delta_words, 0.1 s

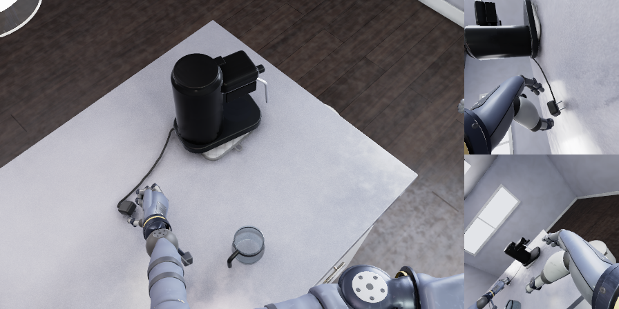R 556 954 643, -99 14 -8, -8 5 100, 96, tips 15 -12 123, 21 106 124, 4 106 125, -13 107 122, -28 104 102. L -235 1204 545, -70 64 31, -40 1 -91, 64, tips 15 -7 125, 23 -86 126, 6 -86 125, -10 -40 66, -22 -39 60. Camera 1267, 0 86 51, 100 -1 0

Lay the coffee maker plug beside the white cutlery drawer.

R right 0 L left 13 down 15 away 7 ccw 1 open 1t500500500i500501500m500500500r500500500l500500500
